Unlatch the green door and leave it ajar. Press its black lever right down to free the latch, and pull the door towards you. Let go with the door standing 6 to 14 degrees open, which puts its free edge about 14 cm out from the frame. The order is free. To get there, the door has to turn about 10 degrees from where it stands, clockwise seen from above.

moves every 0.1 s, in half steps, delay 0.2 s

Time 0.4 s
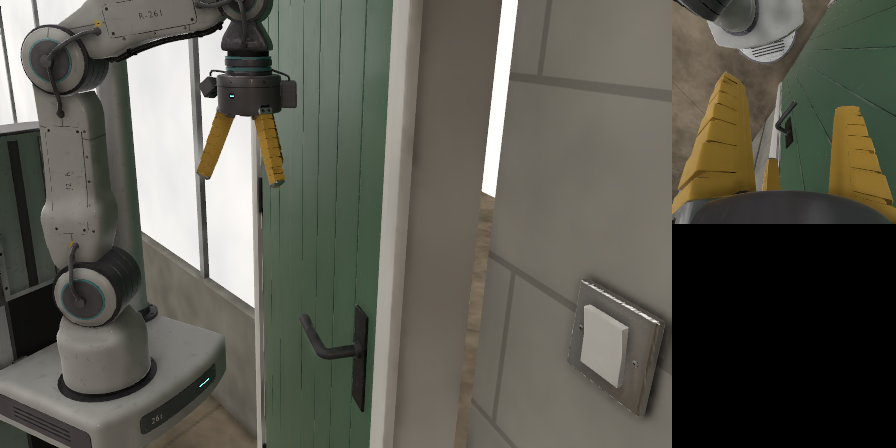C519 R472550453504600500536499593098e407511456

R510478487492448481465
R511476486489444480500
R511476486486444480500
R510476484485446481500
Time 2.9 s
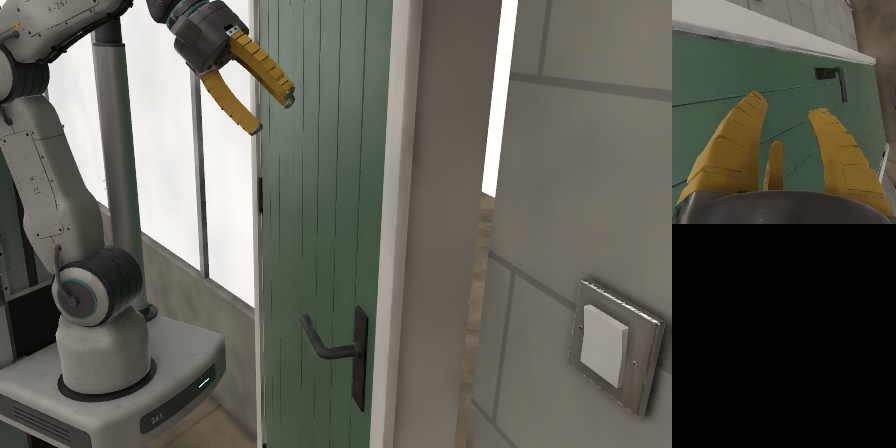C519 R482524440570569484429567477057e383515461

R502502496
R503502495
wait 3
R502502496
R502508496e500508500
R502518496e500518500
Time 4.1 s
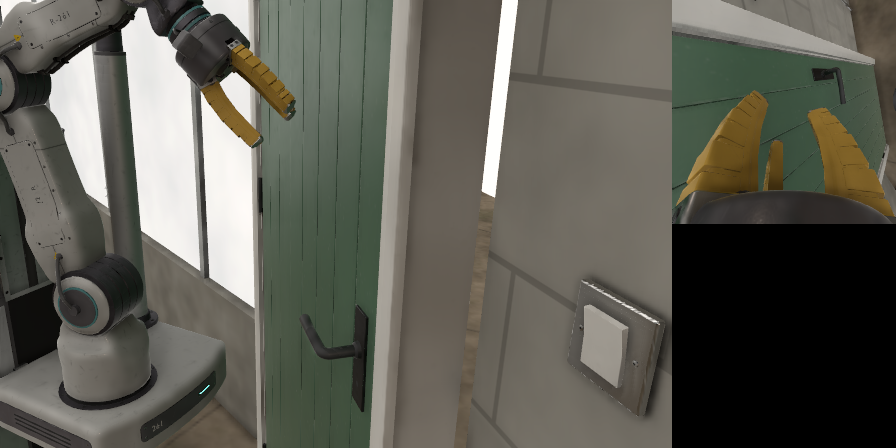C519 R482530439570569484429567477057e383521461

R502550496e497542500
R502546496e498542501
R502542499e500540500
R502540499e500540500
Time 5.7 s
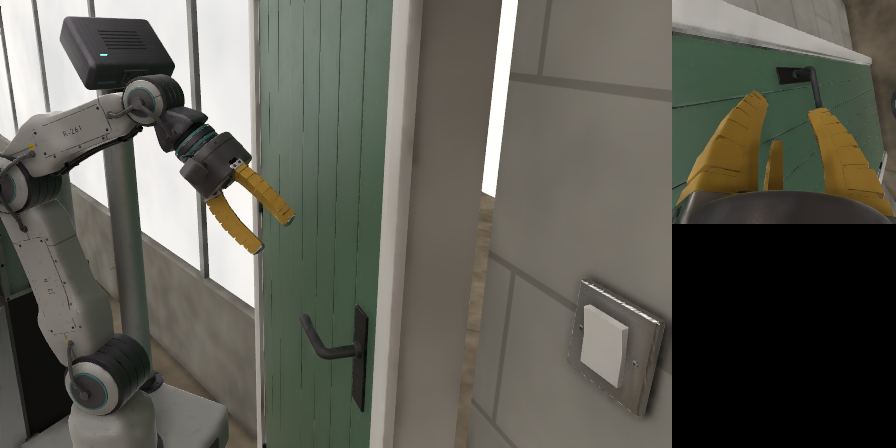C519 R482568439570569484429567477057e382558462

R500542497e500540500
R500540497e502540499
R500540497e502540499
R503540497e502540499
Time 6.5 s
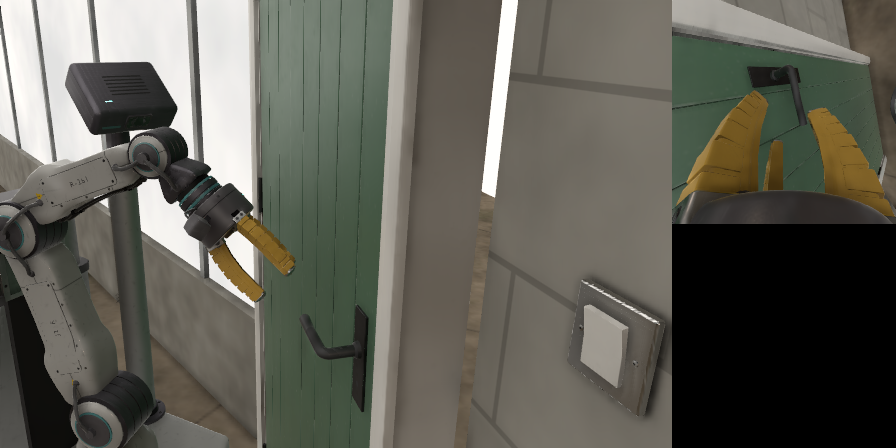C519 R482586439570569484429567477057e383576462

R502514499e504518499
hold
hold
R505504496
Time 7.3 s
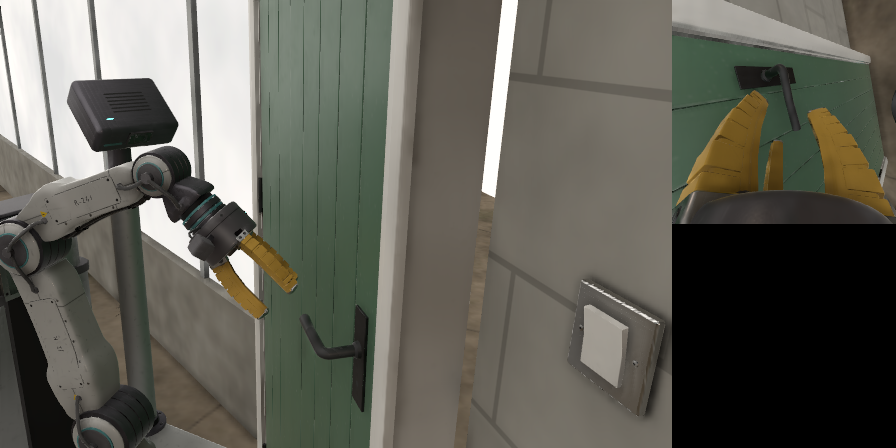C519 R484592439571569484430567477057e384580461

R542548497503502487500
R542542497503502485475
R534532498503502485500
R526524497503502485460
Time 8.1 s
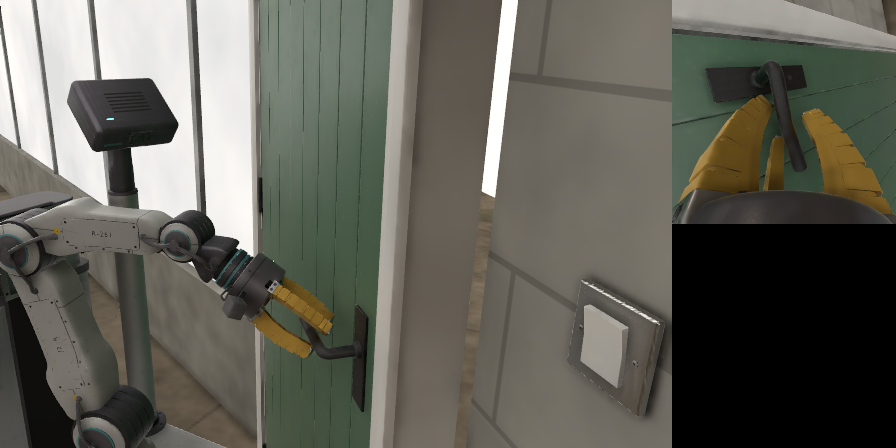C519 R499607438583553484445581482030e383580461

R509506495501502492500
R505506496501502494500
R503506497
hold
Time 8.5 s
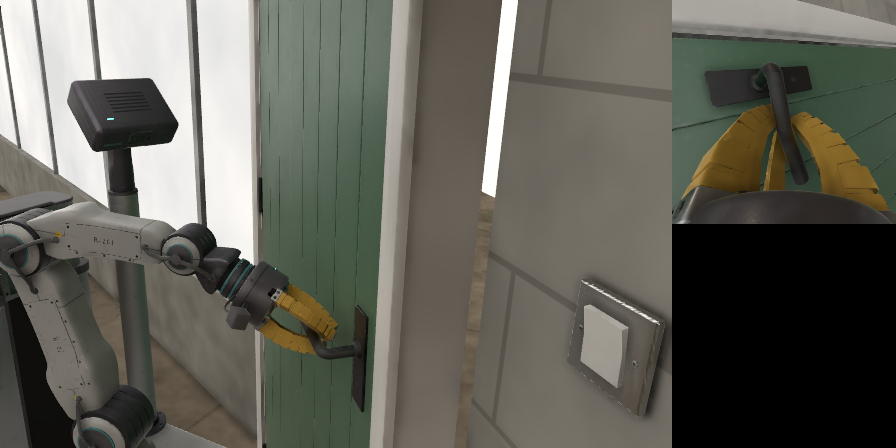C519 R500607438586548483449584483013e383581461

hold
hold
R503510497492494499500
R504518499482490500500
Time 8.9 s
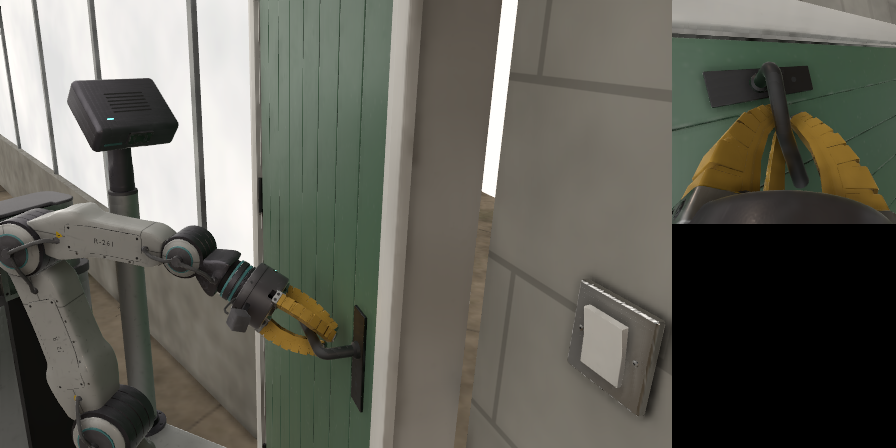C519 R500608438586549483449584483013e383580461

R506526498474486500500
R505534496469484500500
R505536493466486497500
R505534491467488494500
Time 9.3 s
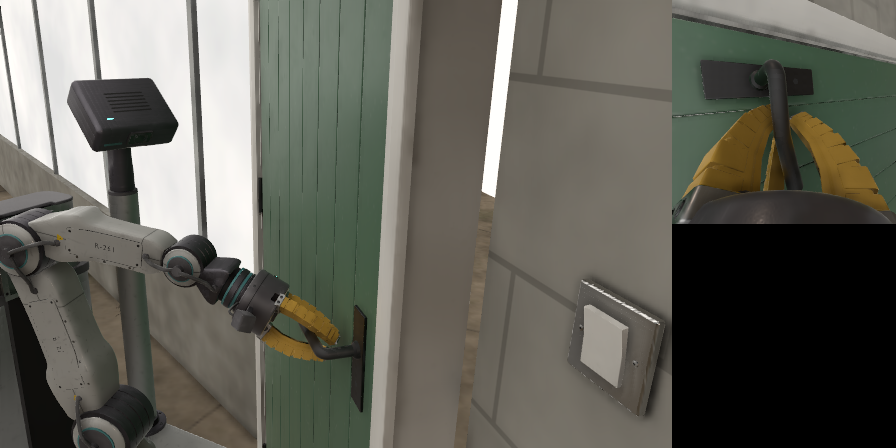C519 R502612437588543482453579461013e383580461

R505532491467490488500
R506530488466490484500
R504528486465492485500
R503528485463494489500
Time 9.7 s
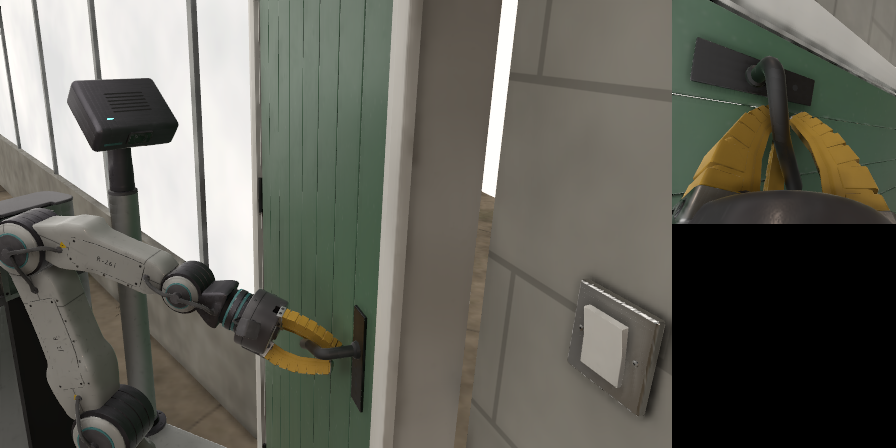C519 R503615436593532480463573442013e384580461

R503530485465494495507
R506528485467496498500
R507526487473496499500
R507522489477498500500
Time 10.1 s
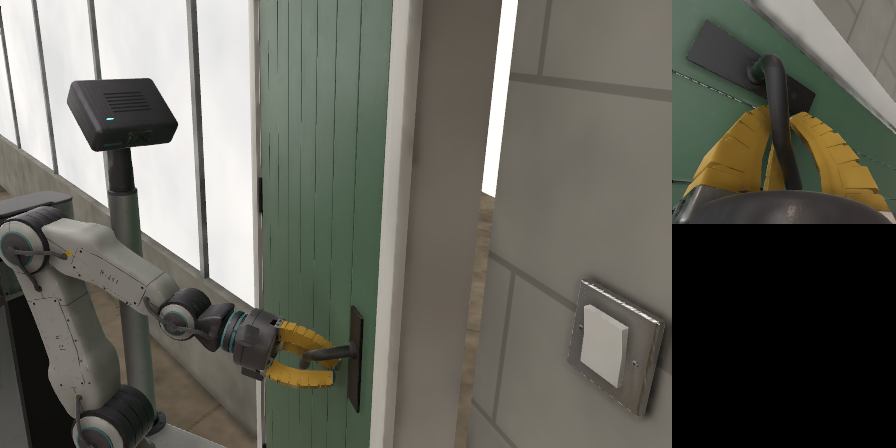C519 R503618433595522477468559425013e386580461

hold
R506522492
hold
R509520498
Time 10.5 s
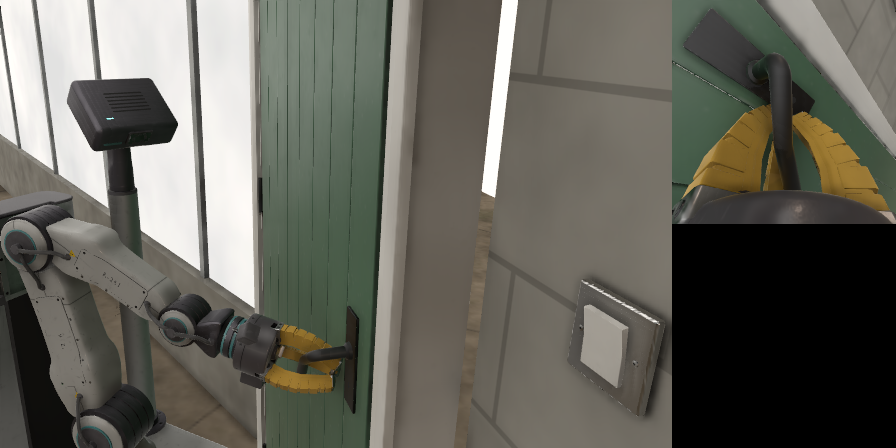C519 R503619432595521475468553422012e387579461

hold
hold
hold
R506522501495496507500
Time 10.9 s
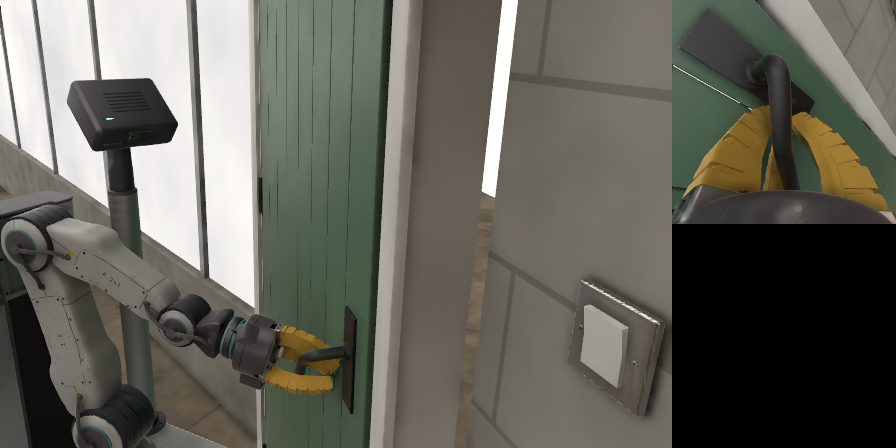C519 R503619431594521475467553422012e387579461

R500524500499496514500
R493522501502498522500
R487522500507500528500
R483522501512500534500
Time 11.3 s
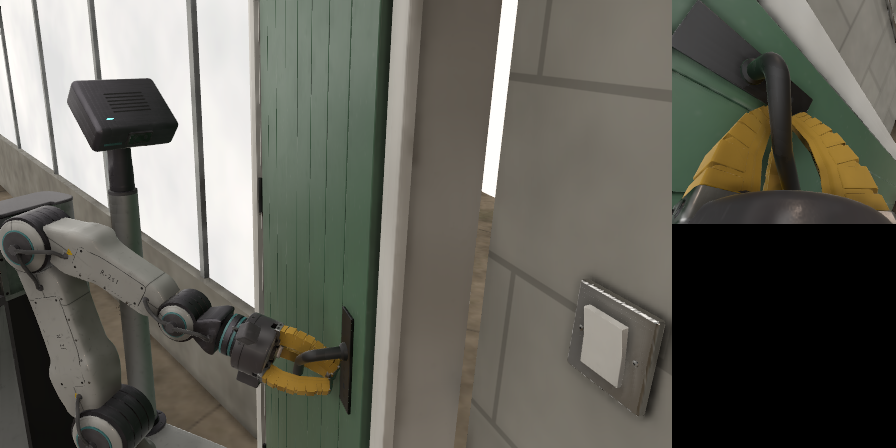C519 R501620431592531475462552423012e385580462

R483522504515500537500
R482520507519502536500
R481518508522504534500
R479514512525506531500
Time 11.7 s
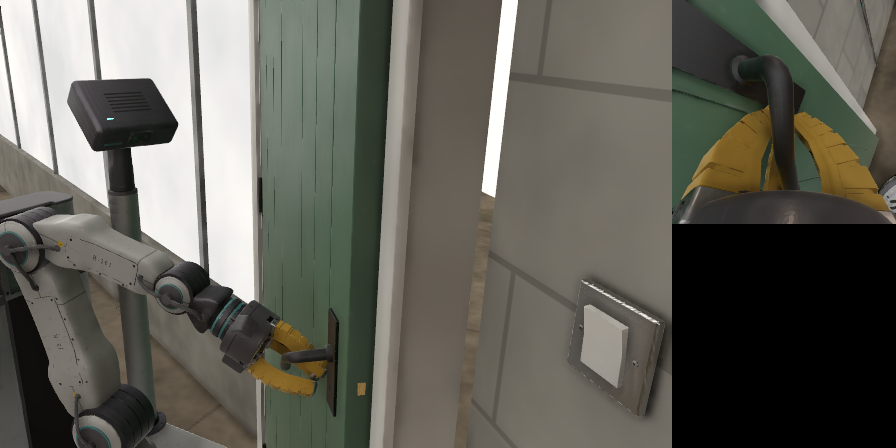C519 R495620431581552475447551432012e383581464

R473510514526510528500
R469504515525512524500
R464498513525516521500
R462492510524518519500
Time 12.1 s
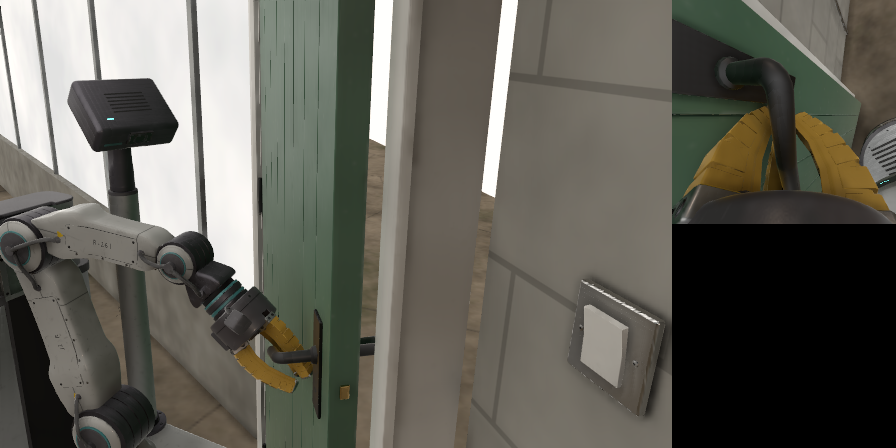C519 R487620432565573480428550452012e384580463

R459488510521518516500
R459488507517518515500
R461488506513514513516
R468490502509512508500
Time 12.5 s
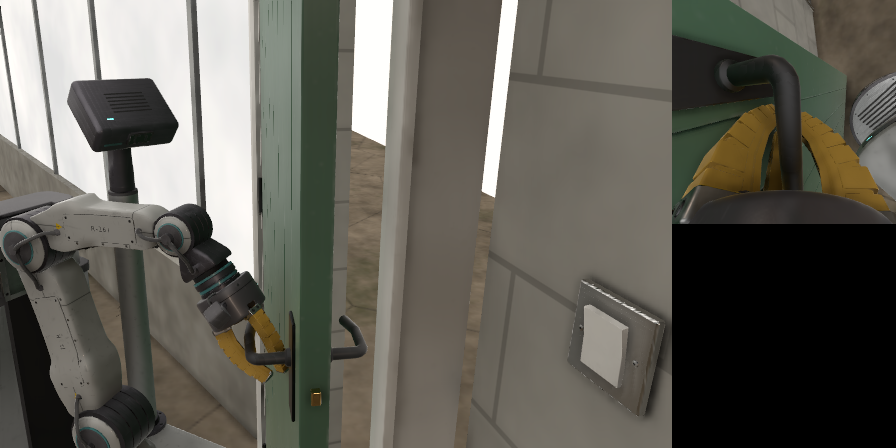C519 R479617433552583483417546470014e386580463

R473492499506510508500
R480496498503506507500
R487500497502504506500
R495500497
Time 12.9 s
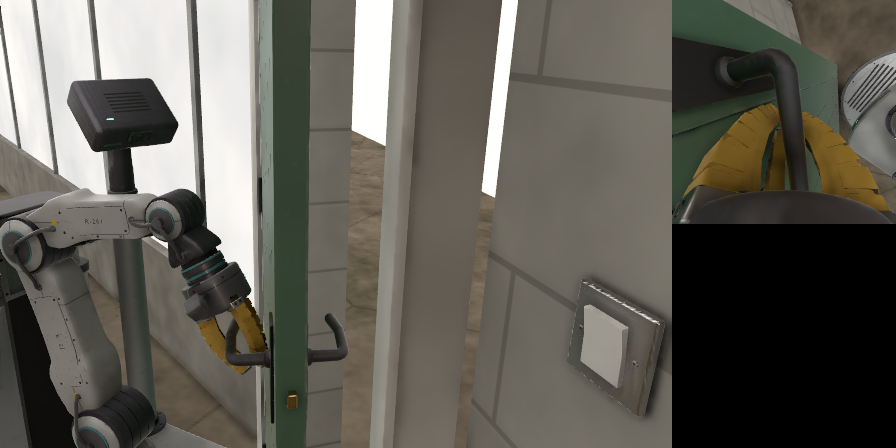C519 R473615434546587484412542478023e385580464

hold
hold
hold
hold
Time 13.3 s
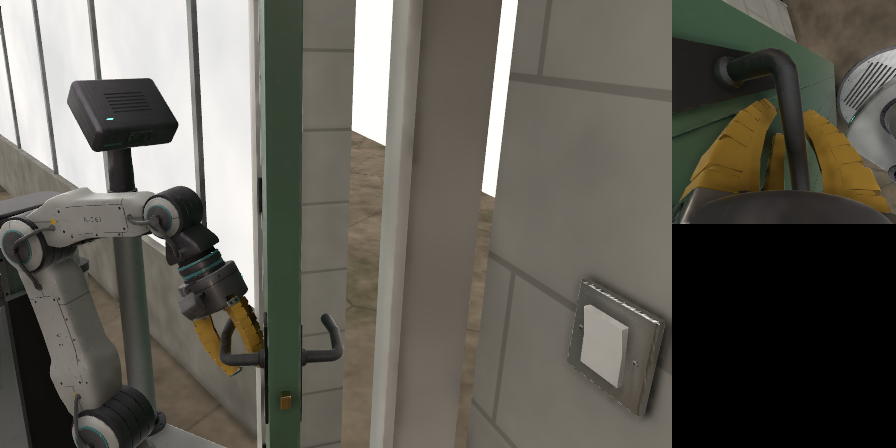C519 R472615434545588484411542479031e385580464

hold
hold
hold
R502502499500500500500
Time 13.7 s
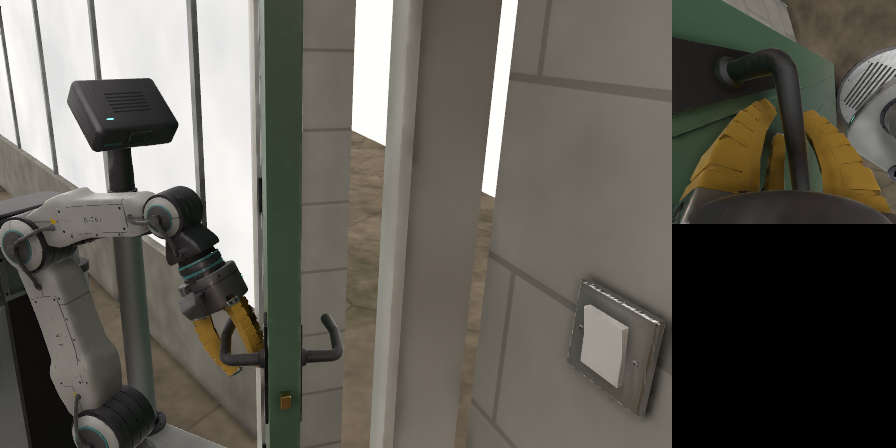C519 R472615434545588484411542479031e385580464

hold
hold
hold
R491500495504506505507
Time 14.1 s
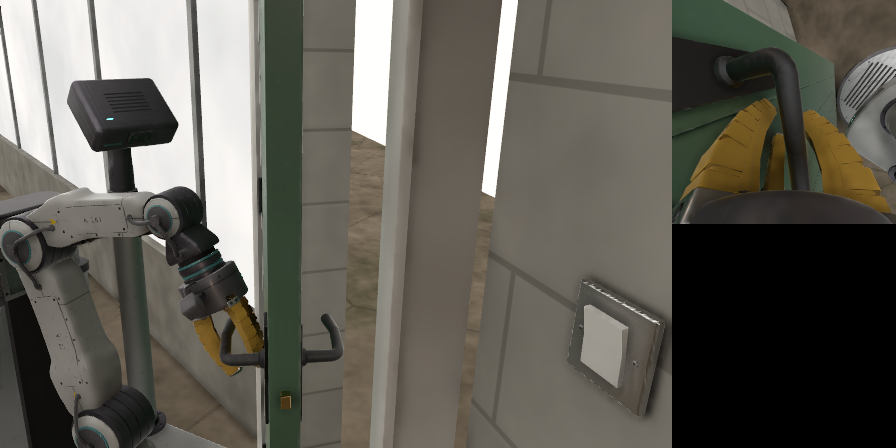C519 R472615434545588484412542479031e385580464

R481496495505510506519
R482486497504508505500
R486474501504506502522
R485460504
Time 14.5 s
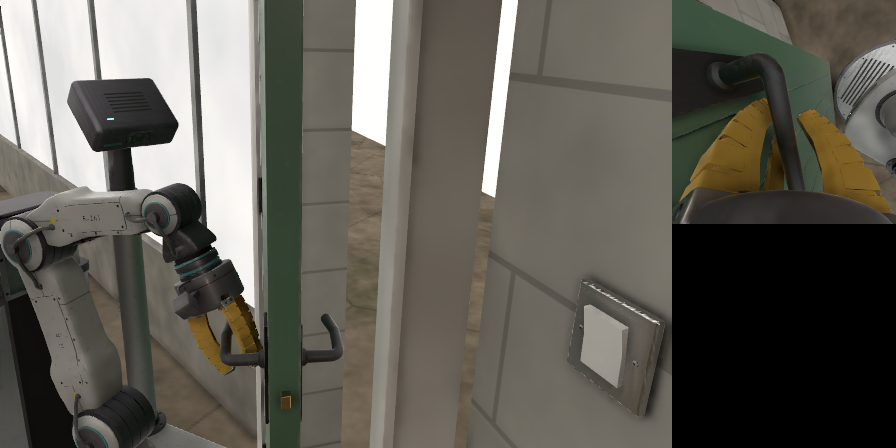C519 R468613434542590484409540486045e385580465

R481450505503504500531
R477446506
R471444506501502502538
R463442505501502502500
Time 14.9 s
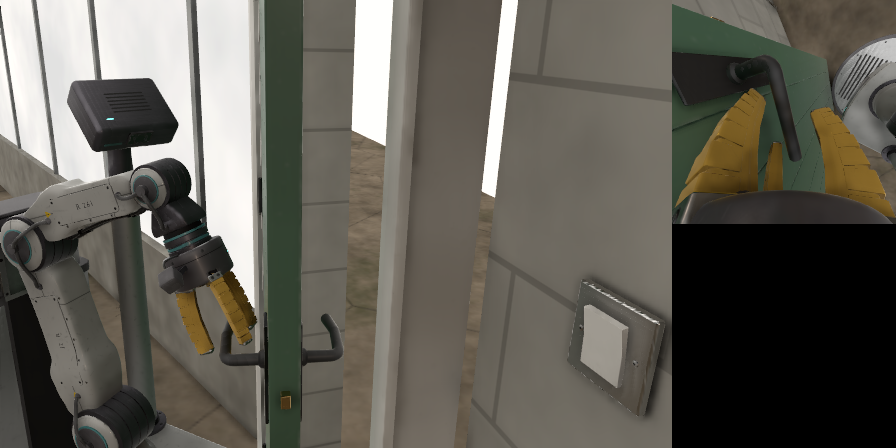C519 R463602435541590484409540489075e385580465

R458444503501504502500
R457448501501506502500
R460456502501508502500
R466466499
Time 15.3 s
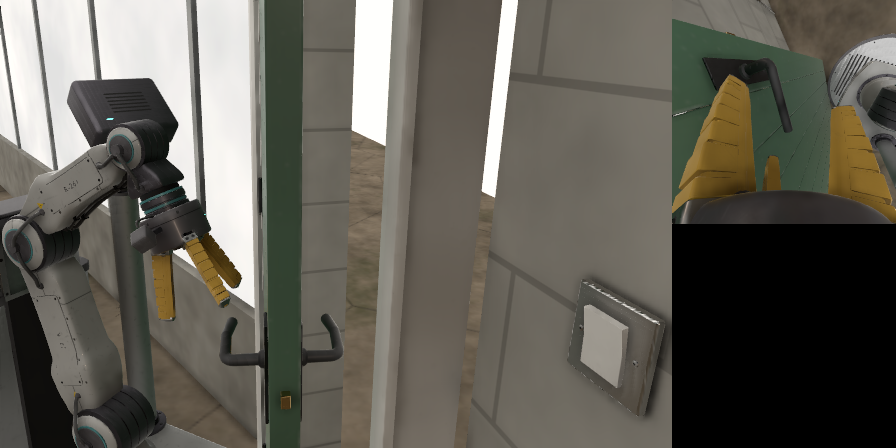C519 R455590437540590483408539491101e386580465

R477478498500504500500
R489490496
R497498497501502502500
hold
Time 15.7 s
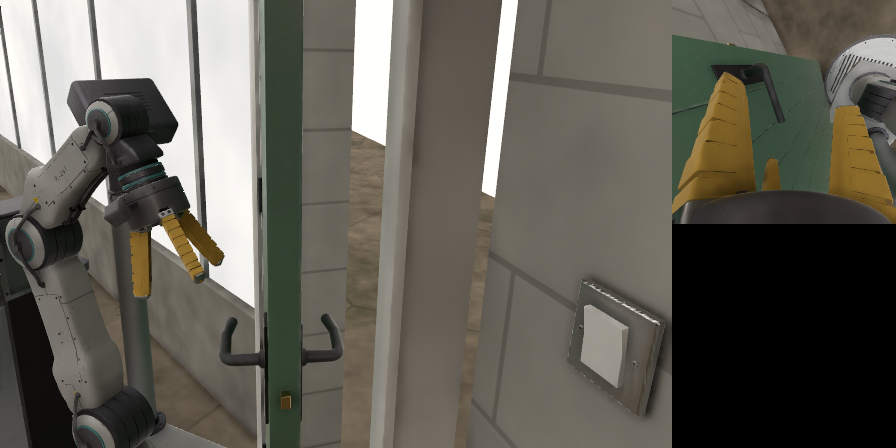C519 R449585437539590482408539495101e386580466

hold
R500500497
hold
hold
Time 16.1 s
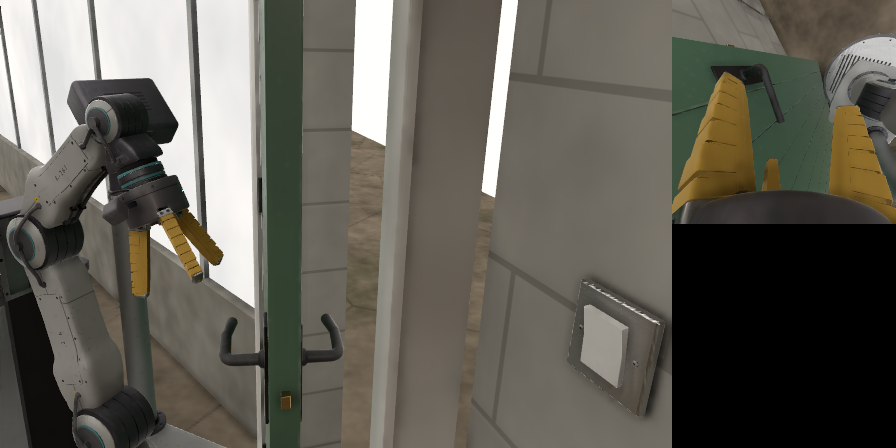C519 R450585437539590482408539495101e387580466

hold
hold
hold
hold
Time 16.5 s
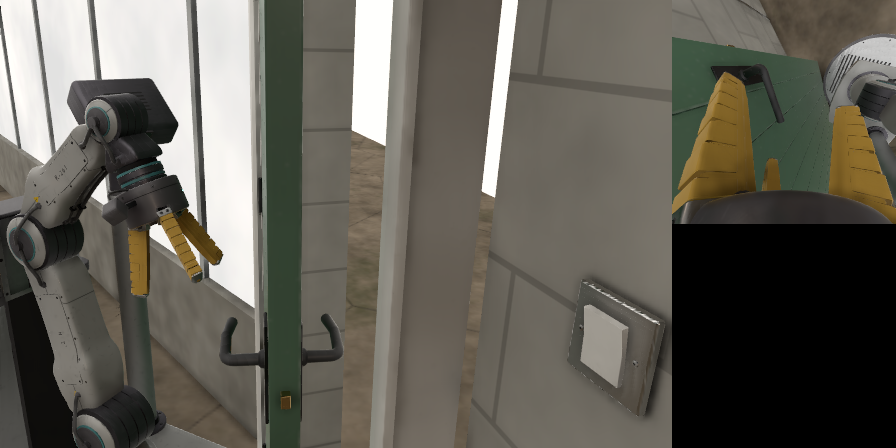C519 R449585437539590482408539495101e387580466

hold
hold
hold
hold
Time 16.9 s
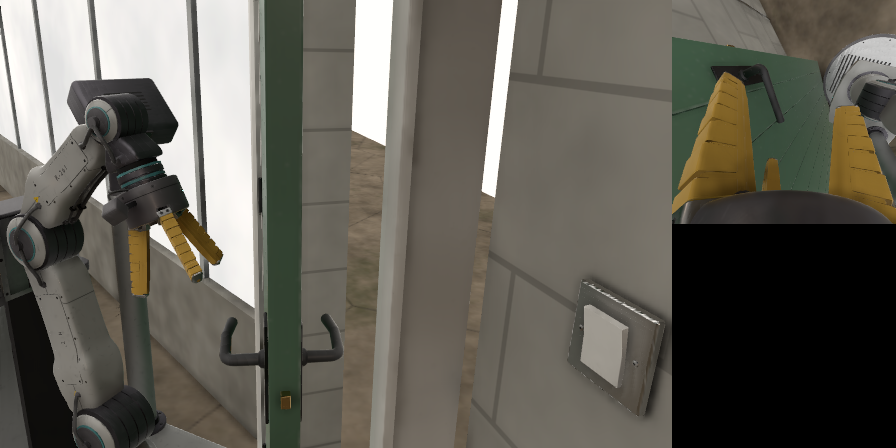C519 R449585437539590482408539495101e387580466

hold
hold
hold
hold
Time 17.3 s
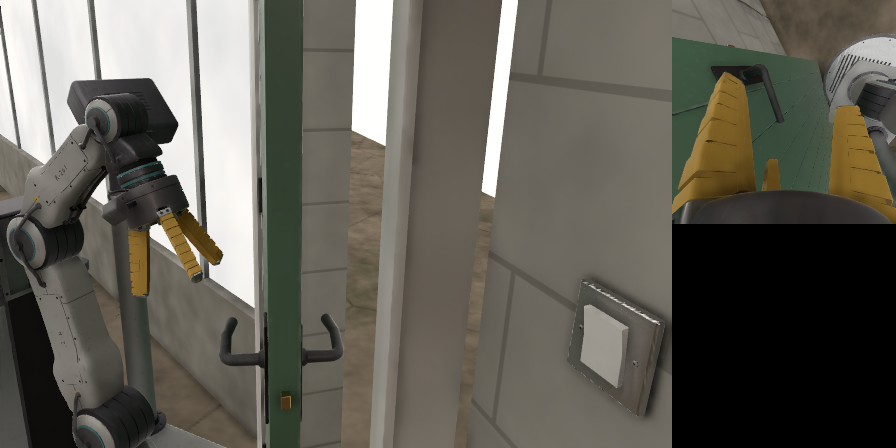C519 R449585437539590482408539495101e387580466

done
